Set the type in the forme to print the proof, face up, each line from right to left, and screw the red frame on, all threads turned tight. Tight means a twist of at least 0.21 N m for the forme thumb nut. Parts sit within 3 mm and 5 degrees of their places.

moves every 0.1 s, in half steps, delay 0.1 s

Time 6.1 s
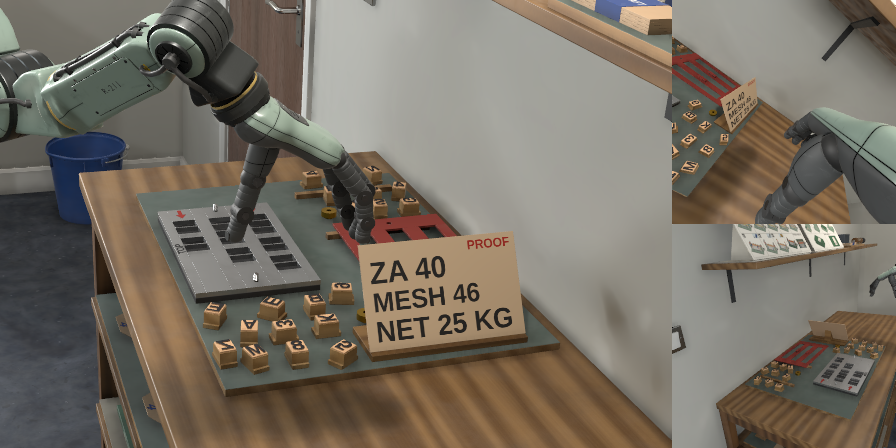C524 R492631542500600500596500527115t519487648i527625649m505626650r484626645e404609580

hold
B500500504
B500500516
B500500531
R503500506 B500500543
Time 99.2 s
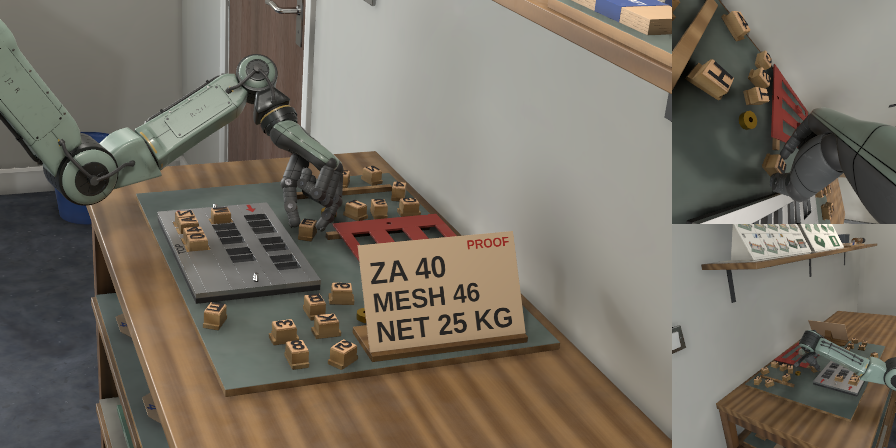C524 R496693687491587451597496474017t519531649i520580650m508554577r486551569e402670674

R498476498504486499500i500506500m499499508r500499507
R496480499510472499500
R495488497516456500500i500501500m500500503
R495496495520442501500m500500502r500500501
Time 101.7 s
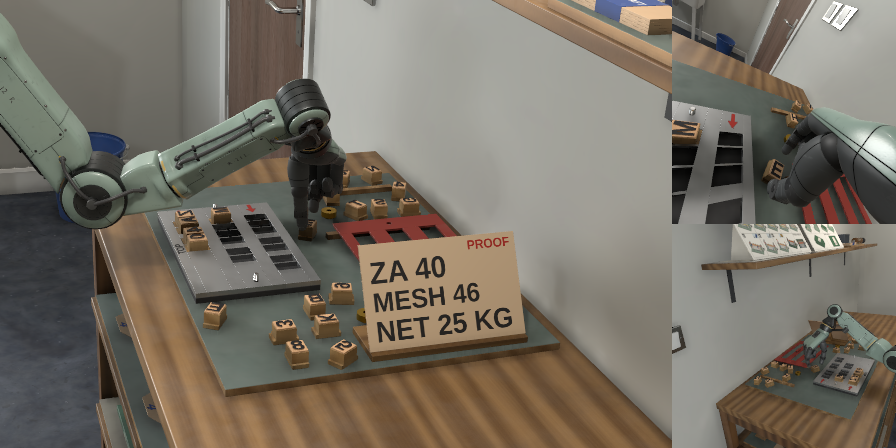C524 R495690686500600503526497596028t519523649i520589650m508552589r486548579e414668649

R500518500500498500500t500511500i501489500
R500510500t500503499i500496499
R500504500t501513497i502487497m500501498r500501498
R500502500t502523493i503477493m500500496r500500496
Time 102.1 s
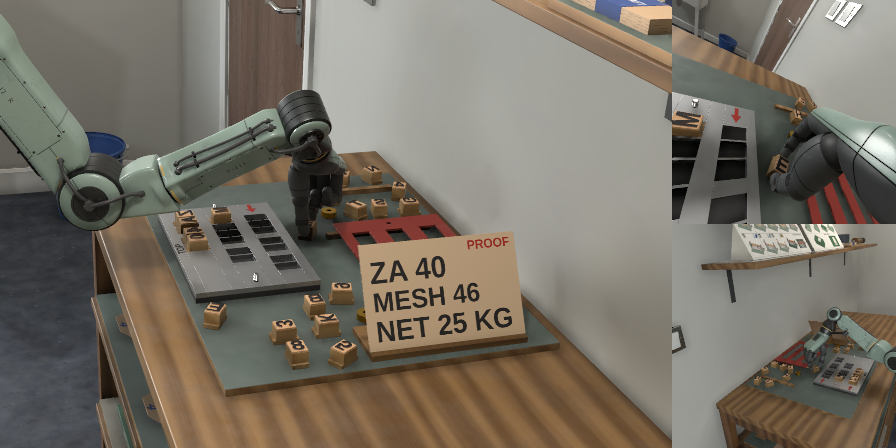C524 R495694686500600503525497597015t519533648i520580650m508552589r486548579e413669648

Rt503530490i505471490
Rm500500496r500500497
Rm500500496r500500497
R500498500t503525492i503475492m500500496r500500497
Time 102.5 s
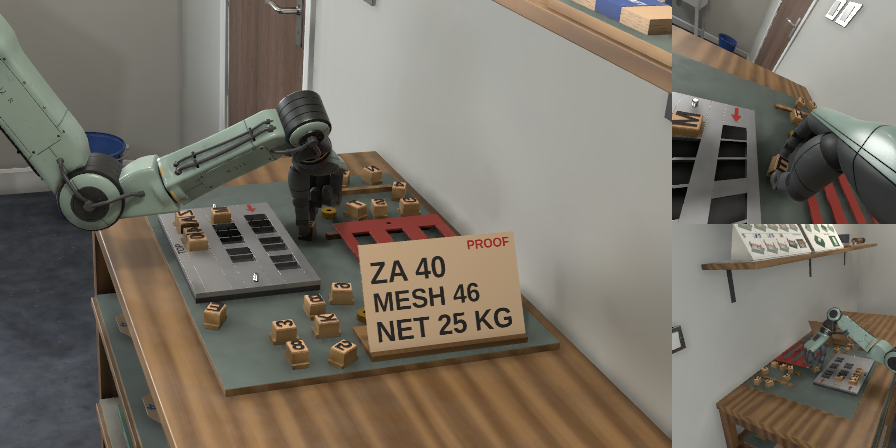C524 R495694686500600503525497597011t519535648i522578649m508552584r486548575e413669648

R500488500t503523493i503477493m500500496r500501497
R498474500500502500500t503521494i503479494m500500496r500501497
R494462501500504500500t503518495i503482494m500500496r500501497
R488456500500510500500t502515496i502485495m500501497r500501497
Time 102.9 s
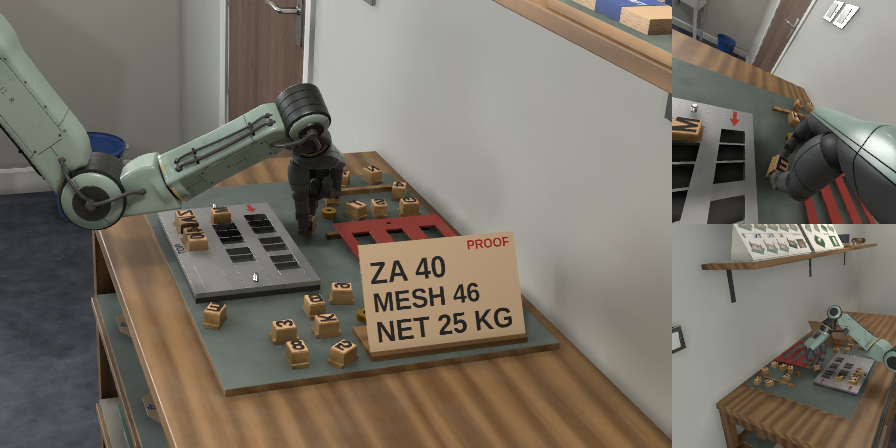C524 R495690686500600503526497596011t519535648i521578650m508552579r486549571e413669648

R471462496500524500500t501512497i501488496
R453476492500538500500t501512497i501489497m500501499r500501498
R438488490500550500500m500501499r500502499
R430492492500558500500t502515496i502486496
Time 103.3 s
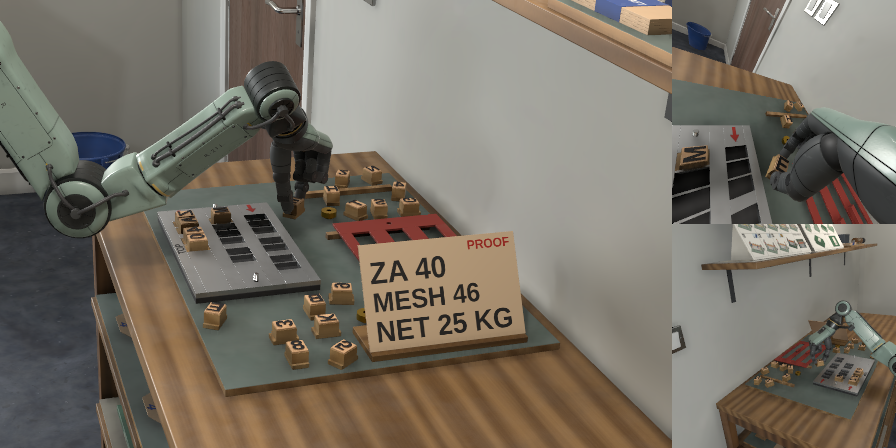C524 R487683684501600503547497588013t520534648i520578650m508554576r486551568e407672648

R426494492500560502500
R428494490498560502500t502516496i503484496
R432496491498556500500
R438496492500552500500
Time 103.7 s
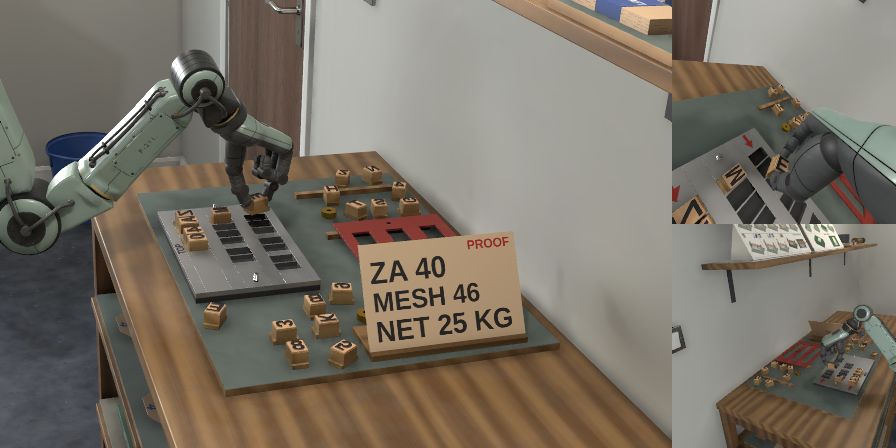C524 R472681682502600502581497558012t520535648i521578650m508554576r486552568e387681649

R449500493500542502500i502485496
R461504495498532502500t501514496i501486496
R477508497498520502500t502513497i501487496
R490512499498510500500
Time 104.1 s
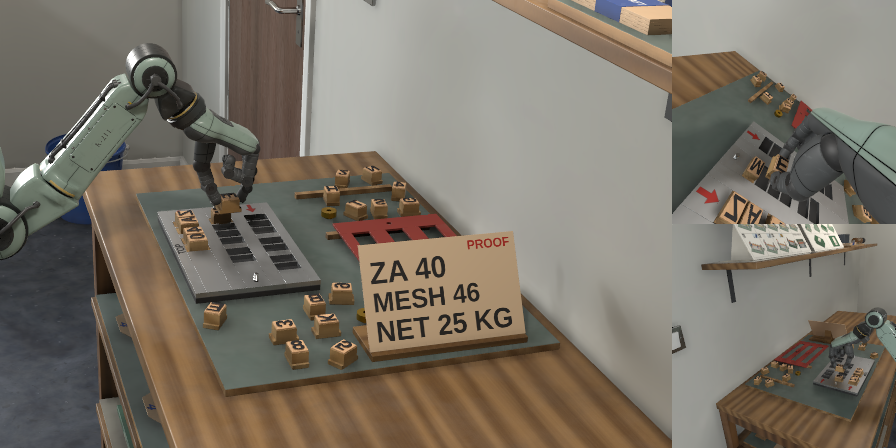C524 R461681681503600502595497531013t520535648i521578650m508554575r486552568e373684649

R496510501i502488497
R498504500t501513497
hold
hold
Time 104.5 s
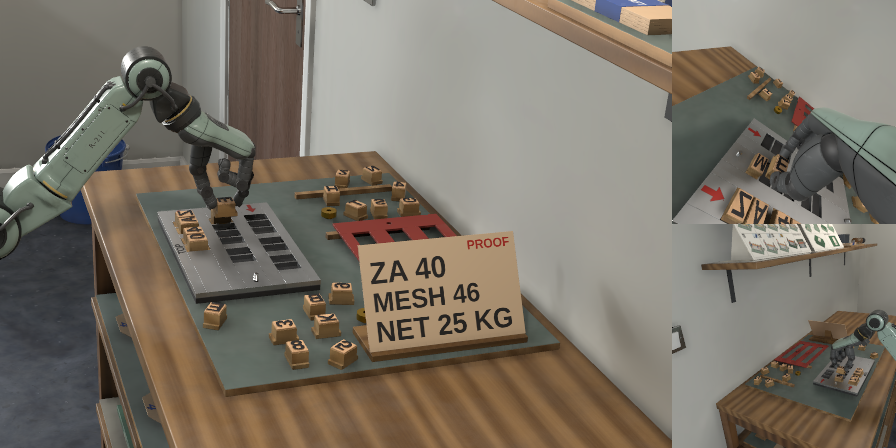C524 R460683681503600501596497529013t520534648i521578650m508554575r486552568e371684649

hold
Rt501512497
hold
Ri501489497
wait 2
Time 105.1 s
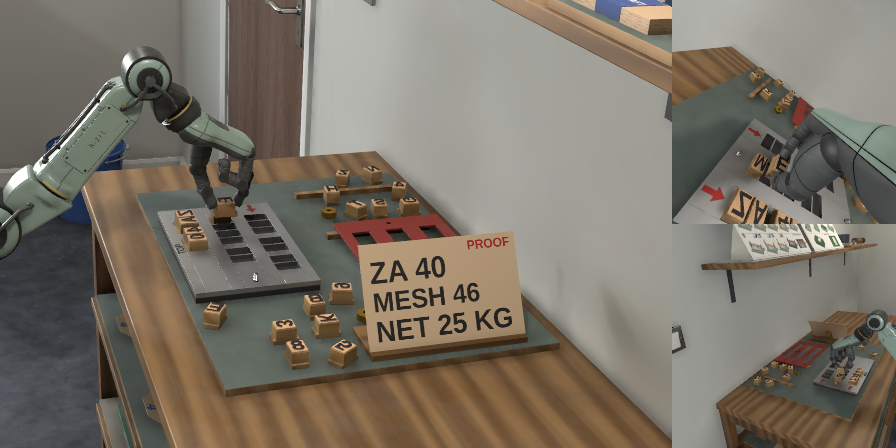C524 R460683681503600501596497529013t520534648i520578650m508554575r486552568e371684649

R500508500
R498516500
R498520500
R500522500
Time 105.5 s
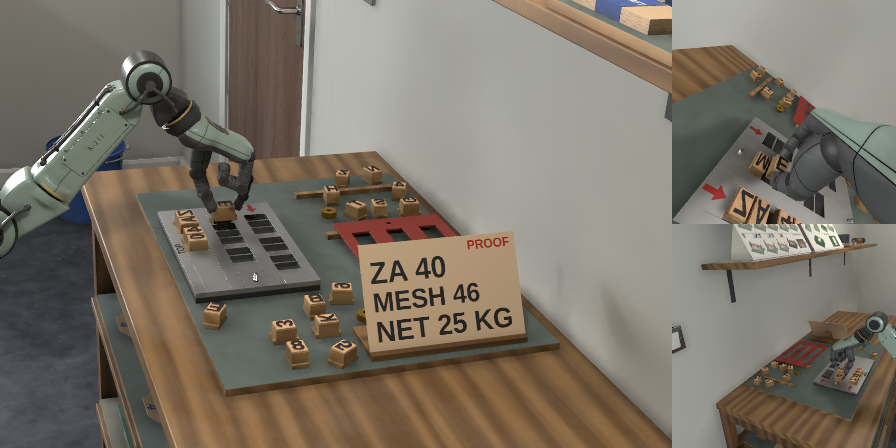C524 R460685681502600501596497529013t520534648i520578650m508554575r486552568e369685649

R500520500
R500514500
R500512500
R500510500
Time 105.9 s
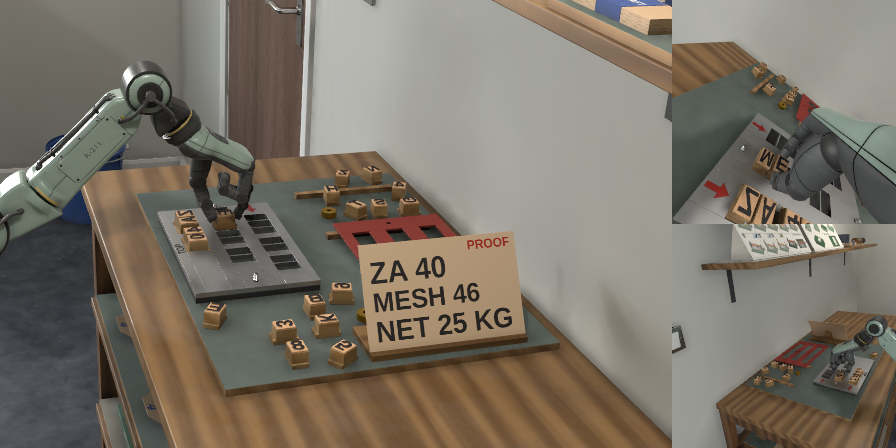C524 R460689681502600501596497529013t520534648i520578650m508554575r486552568e366685648

R500506500
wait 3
R500500500t501506499i501494499
R500502500t500499500i500499500
Ri500501500
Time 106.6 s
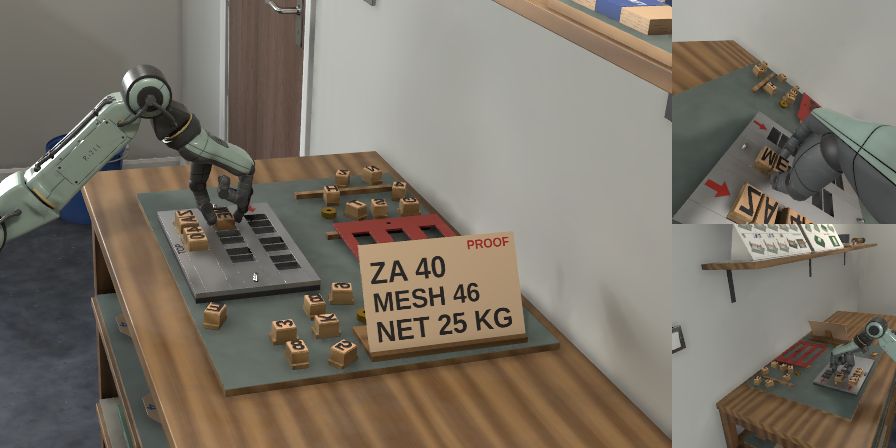C524 R460690681503600501596497529013t520534648i520578650m508554575r486552568e365685647

hold
R500498500t500499500i500501500
Ri500501500
R500496500t500495500i499505500m500500501r500500501
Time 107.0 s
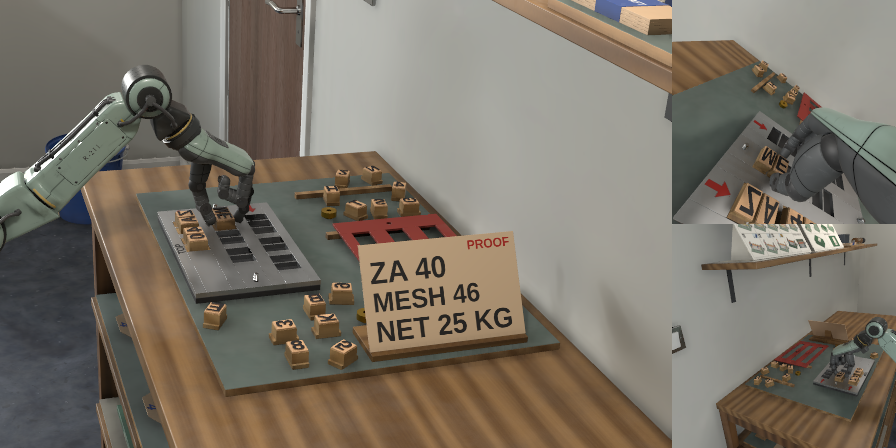C524 R460690681503600501596497529016t520532649i520580650m508554575r486552568e365685647

R500494500t500492500i499508500m500499506r500498505
R500484500t500491500i499508500m500499507r500499506
R502474502m500500507r500499506
R513472506500492500500m500500507r500499506
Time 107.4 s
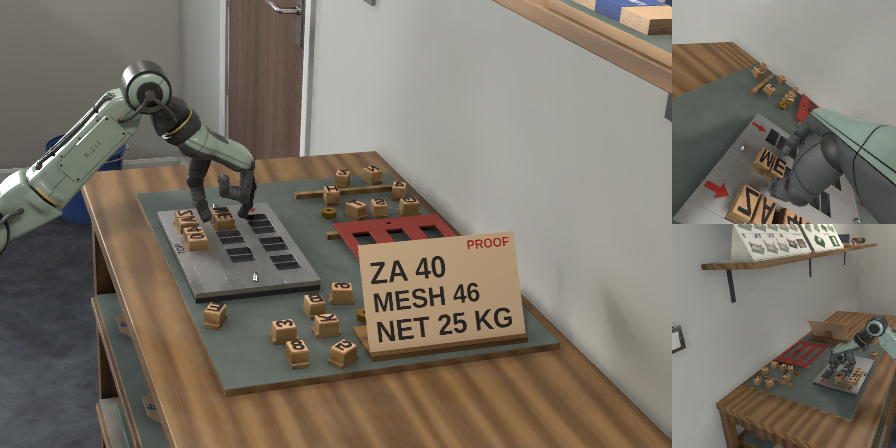C524 R460688681503600501596497529028t520524649i519589650m508553582r486551573e366685648

R530476514498480500500m500499506r500498505
R556486527496466499500r500498504
R578496538495454497500m500500502
R591502544495446497500m500500502
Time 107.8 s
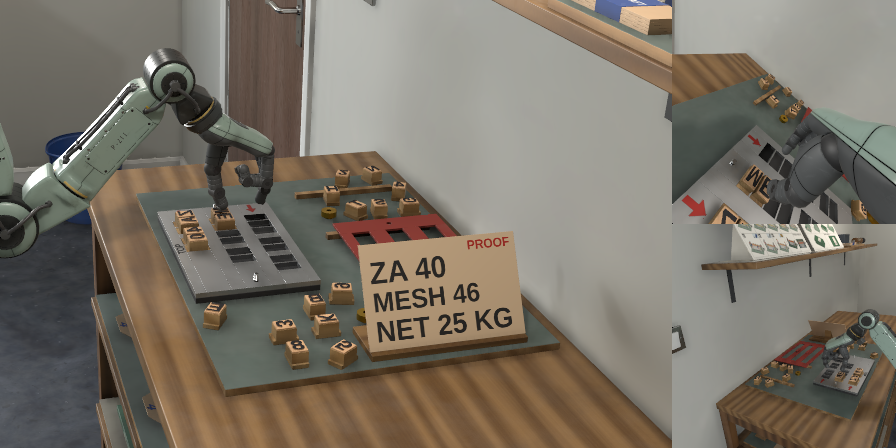C524 R469684685503600499588497547030t520522649i519590650m508552588r486548579e377683650

R599504547495440495500
R597504547497440492500
R591504544499444492500
R584502541499448492500
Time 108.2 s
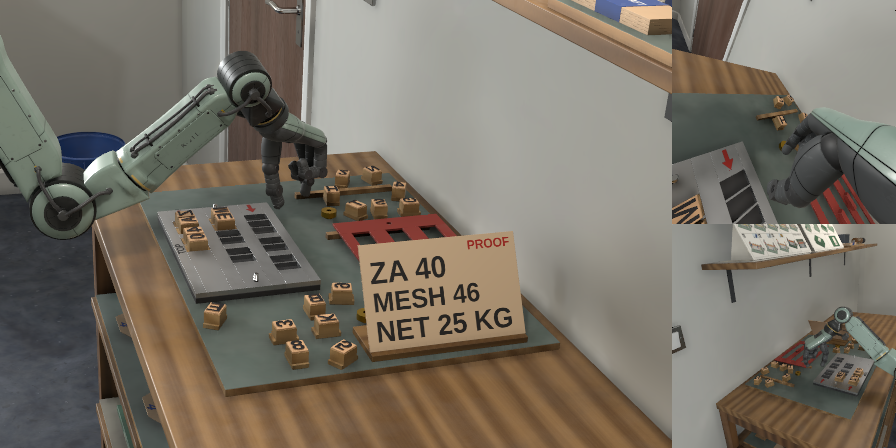C524 R490685695507600498559498580030t520522649i519590650m508552590r486548579e399676654

R576502536499454494500
R571502534501456494500
R569504533501458494500
R560504528501462494500
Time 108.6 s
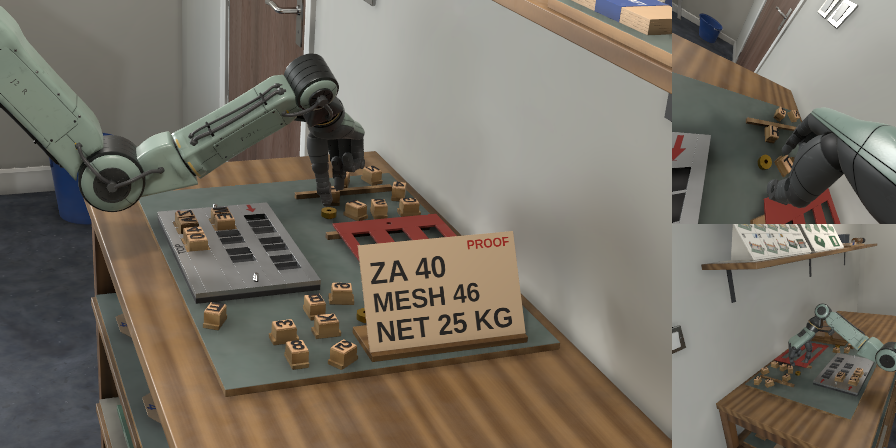C524 R507685703511599500527497596030t520522649i519590650m508552590r486548579e418664657

R554502525501466494500
R552502525501470494500
R547504522501472494500
R541506519501476496500
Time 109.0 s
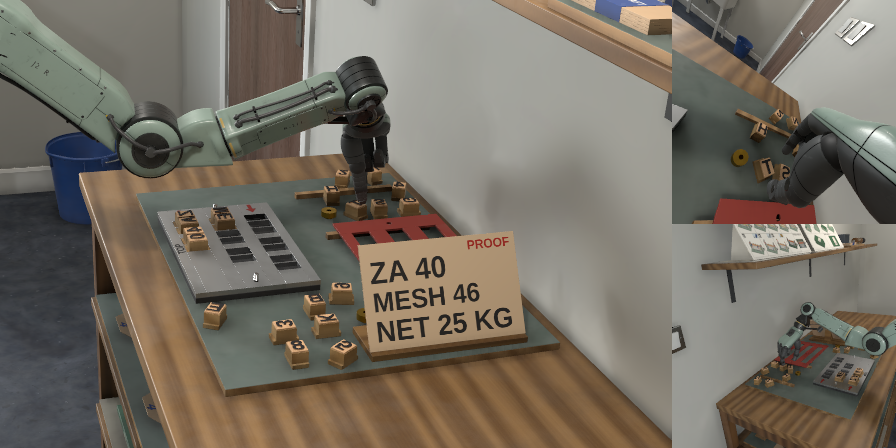C524 R520686709514599504502496600030t520522649i519590650m508552590r486548579e433651660

R537506517499478496500
R524508513499484496500
R511510507502492498500
R505510503
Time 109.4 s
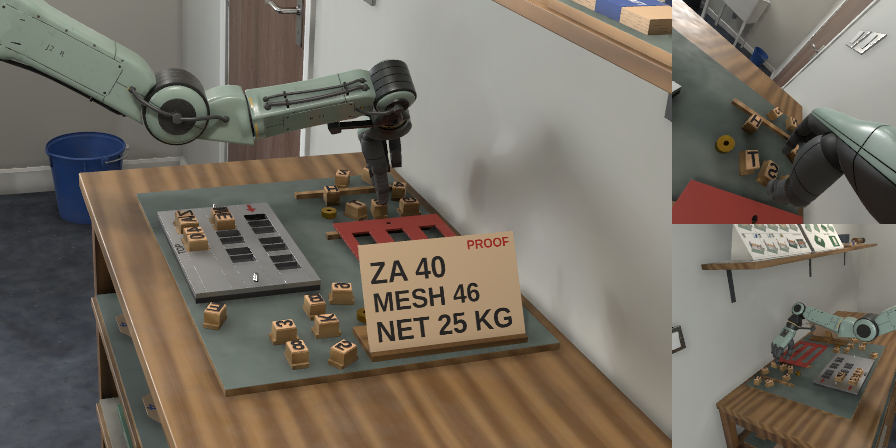C524 R526688712516599506487496599030t520522649i519590650m508552590r486548579e442638662

hold
hold
R500500500
hold
hold
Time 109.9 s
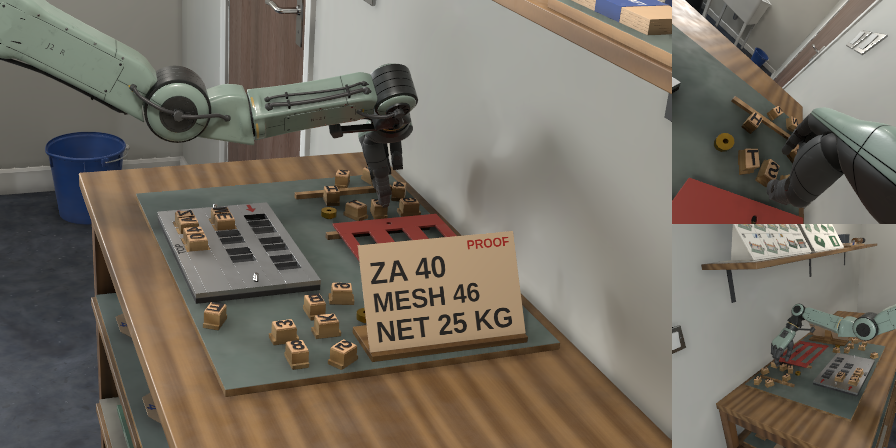C524 R527688712516598506487496599030t520522649i519590650m508552590r486548579e443637662

R497512496498498498500t500503500i500496500
R497524492t500507500i501492500
R497524494t500510500i501489500
R500518498t500510500i501494500
